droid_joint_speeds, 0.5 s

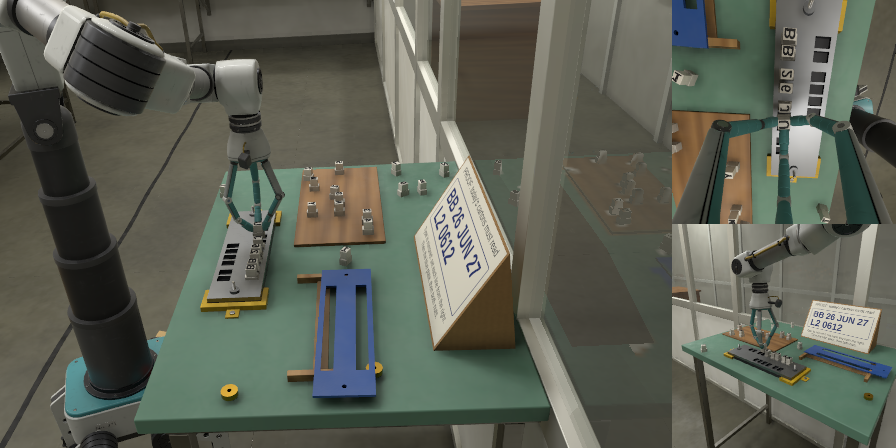R joints 67 69 -103 134 59 -74 -63, 366 -284 60, -1 -4 -100, -69 72 -2, 11, tips 0 -15 198, 13 7 199, -6 3 196. Torso joints 522. Base. Camera 188 -1366 680, 26 82 -50, 94 -33 -5

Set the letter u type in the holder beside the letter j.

[-0.03, -0.08, 0.00, -0.06, -0.01, -0.06, 0.17, 1.00, 0.000, 0.000, 0.000, 0.000, 0.000, 0.000, 0.000, 0.000, 0.000, 0.000, 0.000, 0.000, 0.000]
